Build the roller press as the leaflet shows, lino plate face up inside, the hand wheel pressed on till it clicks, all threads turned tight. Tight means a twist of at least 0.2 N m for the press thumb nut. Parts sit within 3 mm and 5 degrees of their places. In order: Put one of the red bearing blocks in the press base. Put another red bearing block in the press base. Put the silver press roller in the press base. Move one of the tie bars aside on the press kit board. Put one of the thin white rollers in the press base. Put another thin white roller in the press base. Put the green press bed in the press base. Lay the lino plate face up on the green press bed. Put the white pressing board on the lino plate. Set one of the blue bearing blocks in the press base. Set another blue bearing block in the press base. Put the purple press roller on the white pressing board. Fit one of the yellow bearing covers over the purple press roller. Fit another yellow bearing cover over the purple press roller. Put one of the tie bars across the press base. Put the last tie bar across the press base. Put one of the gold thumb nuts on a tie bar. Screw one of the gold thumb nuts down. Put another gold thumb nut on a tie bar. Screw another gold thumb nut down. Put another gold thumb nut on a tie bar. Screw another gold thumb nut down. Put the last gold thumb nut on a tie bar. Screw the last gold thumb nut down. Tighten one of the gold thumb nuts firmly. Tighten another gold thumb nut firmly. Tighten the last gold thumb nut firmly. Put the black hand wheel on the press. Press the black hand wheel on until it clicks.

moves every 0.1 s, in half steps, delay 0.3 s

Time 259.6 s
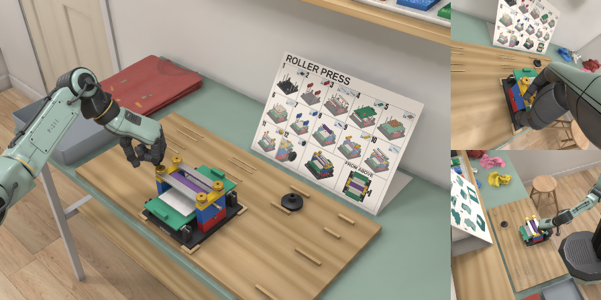C539 R445700498497600500600503502016t519531649i520581650m508552589r487549579e383652414

R501502465i499500500
R490500469i499497499
R479500475i499495499
R471500482i499493499
R465500491i500491499
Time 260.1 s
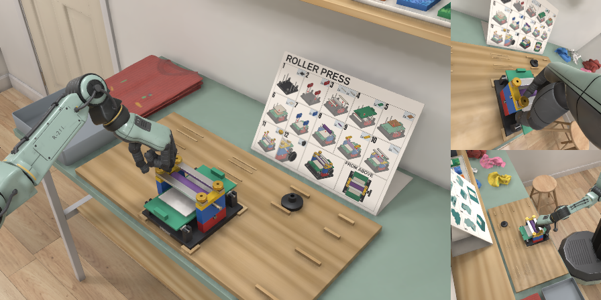C539 R450700492497600501600503502019t519531649i520586651m508552589r487549579e383653411

R456498503i501490499
R454498515i501490498
R470498514i500493498
Ri500501500
R500500500i499504501
